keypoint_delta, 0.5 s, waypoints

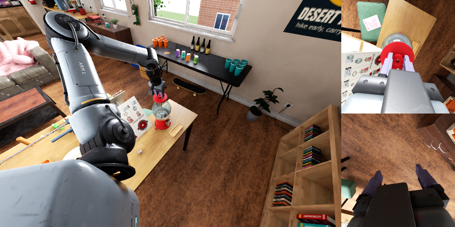R 476 739 -229, 0 100 0, 18 0 -98, 94. L -71 535 611, 10 98 20, 89 0 -45, 31. Base. Head 80 50. Camera 867, 0 77 64, 100 0 0

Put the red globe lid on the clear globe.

R500500500499499500499499500 L503508502491500508508500499 B500500500
